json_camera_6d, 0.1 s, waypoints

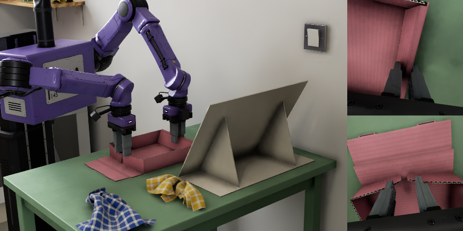R -165 114 1852, 3 96 28, -61 -20 76, 38. L 14 81 1987, 1 96 26, 79 -17 59, 17. Base. Camera 685, -3 -96 -28
{"right": {"position": [-0.165, 0.114, 1.852], "rotation": [-0.791, 0.192, -0.581, -0.611, -0.205, 0.765], "gripper": 0.038}, "left": {"position": [0.014, 0.081, 1.987], "rotation": [-0.609, -0.205, 0.766, 0.793, -0.165, 0.587], "gripper": 0.017}, "base": [0.000, 0.000, 0.000]}

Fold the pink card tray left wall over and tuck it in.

{"right": {"position": [-0.164, 0.116, 1.852], "rotation": [-0.787, 0.205, -0.582, -0.617, -0.211, 0.758], "gripper": 0.041}, "left": {"position": [0.014, 0.085, 1.987], "rotation": [-0.610, -0.210, 0.764, 0.792, -0.160, 0.589], "gripper": 0.009}, "base": [0.000, 0.000, 0.000]}
